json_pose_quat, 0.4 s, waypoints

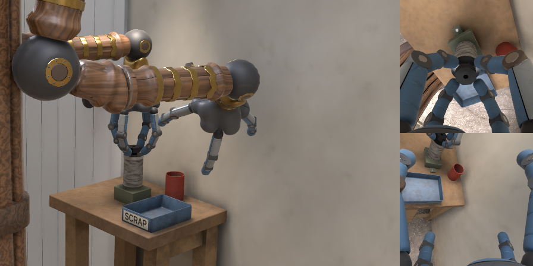R 518 -147 1078, 53 64 -55, 72 -68 -10, 195, tips 0 -110 179, 109 0 179, 0 109 179, -109 0 179. L 574 141 957, 0 0 -100, 98 22 0, 44, tips 0 32 179, 32 0 179, 0 -32 179, -32 0 179. Camera -745 -1060 1450, 78 58 -24, 61 -79 5
{"right": {"position": [0.518, -0.147, 1.078], "rotation": [0.227, -0.816, -0.327, -0.419], "gripper": 0.195, "thumb": [0.000, -0.110, 0.179], "index": [0.109, 0.000, 0.179], "middle": [0.000, 0.109, 0.179], "ring": [-0.109, 0.000, 0.179]}, "left": {"position": [0.574, 0.141, 0.957], "rotation": [0.001, 0.625, 0.781, 0.001], "gripper": 0.044, "thumb": [0.000, 0.032, 0.179], "index": [0.032, 0.000, 0.179], "middle": [0.000, -0.032, 0.179], "ring": [-0.032, 0.000, 0.179]}}

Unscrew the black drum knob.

{"right": {"position": [0.517, -0.147, 1.078]}, "left": {"position": [0.573, 0.141, 0.956], "rotation": [0.000, 0.599, 0.801, 0.001], "gripper": 0.032, "thumb": [0.000, 0.027, 0.179], "index": [0.027, 0.000, 0.179], "middle": [0.000, -0.025, 0.179], "ring": [-0.027, 0.000, 0.179]}}
